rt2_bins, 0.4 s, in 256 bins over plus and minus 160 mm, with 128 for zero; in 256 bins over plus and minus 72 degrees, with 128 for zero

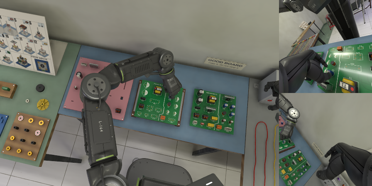R 439 -201 356, 0 0 -100, 97 26 0, 29, tips 13 10 104, 12 68 105, 6 37 63, -8 34 56, -18 32 50. L 485 87 78, 0 0 -100, 69 73 0, 9, tips 12 -25 104, 13 -56 105, 6 -38 53, -9 -36 48, -18 -35 43. Base. Camera 152 145 1009, 31 7 -95, 22 -98 0

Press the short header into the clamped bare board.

0 128 129 128 128 128 128 162 128 128 128 128 128 128 128 128 128 128 128 128 128 128 128 98 212 129 129 128 154 210 128 129 129 128 127 128 127 129 132 128 128 130 128 129 130 128 128 128
